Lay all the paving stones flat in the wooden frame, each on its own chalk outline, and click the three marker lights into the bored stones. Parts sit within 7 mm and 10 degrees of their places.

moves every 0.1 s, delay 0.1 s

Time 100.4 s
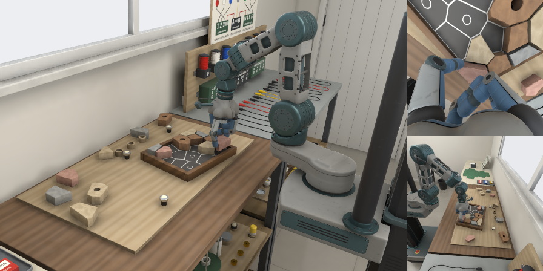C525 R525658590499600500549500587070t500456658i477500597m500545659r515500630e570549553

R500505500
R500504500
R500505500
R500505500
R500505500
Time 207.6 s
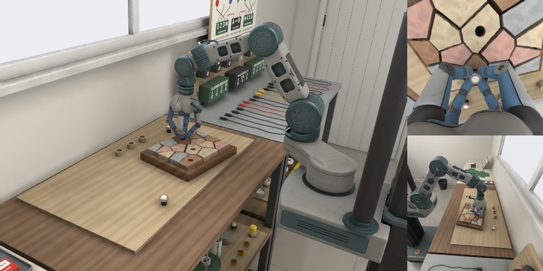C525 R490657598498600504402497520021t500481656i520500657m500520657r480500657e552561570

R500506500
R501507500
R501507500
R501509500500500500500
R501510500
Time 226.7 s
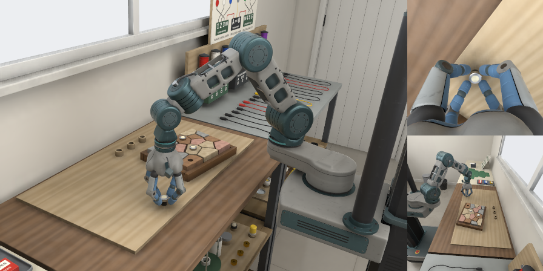C525 R480668507501600500417501556029t500476657i524500657m500523658r475500657e535562530

Rt500504500i496500500m500495500r504500500
Rt500505500i496500500m500495500r504500500
Rt500499500i498500500m500500499r504500500
Rt500506496i490500495m500489494r510500495
Rt500514493i479500489m500478488r520500489
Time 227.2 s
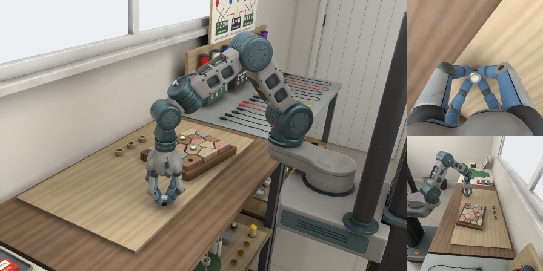C525 R480668507501600500417501556025t500478658i521500658m500521658r478500658e535562530

Rt500520489i471500482m500470482r528500483
Ri472500483
Rt500518491
hold
hold
R500493500
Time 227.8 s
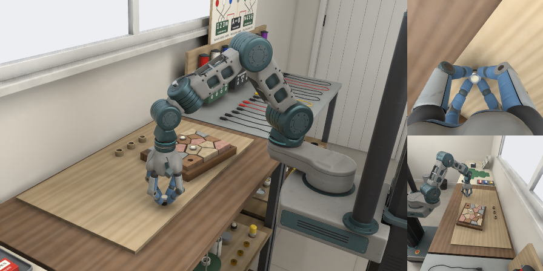C525 R480668507501600500417501556020t500480656i519500657m500519657r480500657e535562530

R500485501
R503477507500503500500
R506473516500506500500
R511474532500512500500e523490523
R516478546500518500500
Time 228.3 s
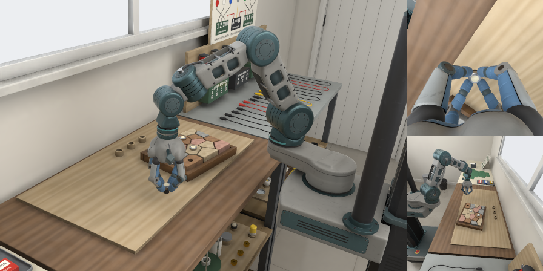C525 R482656514500600500423500563020t500480656i519500657m500519657r480500657e543557536

R520484555500522500500
R521489557500523500500
R521496558501523499500
R521501557501522499500
R518504550500520499500
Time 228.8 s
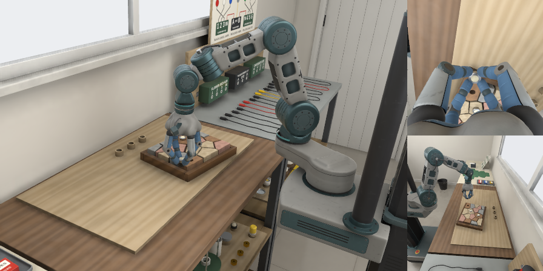C525 R492652541500600500451500587020t500480656i519500657m500519657r480500657e555553548

R514503540500516500500
R510503528501511500500
R506502517501507500500
R503502508
hold
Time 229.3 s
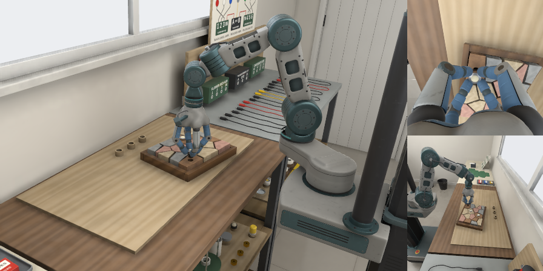C525 R498653557500600500472500596020t500480656i519500657m500519657r480500657e561552555

hold
hold
hold
hold
R498501500499500499500
R498503501
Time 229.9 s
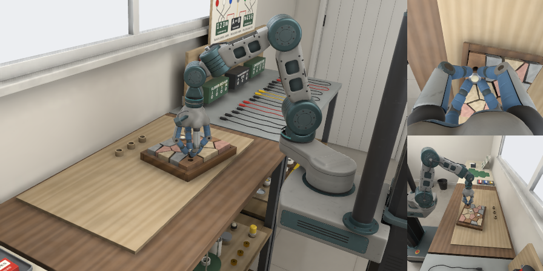C525 R499653557500600500472500596020t500480656i519500657m500519657r480500657e561552555

R499505501
R500505500
R500505500
R500506500
R500506500
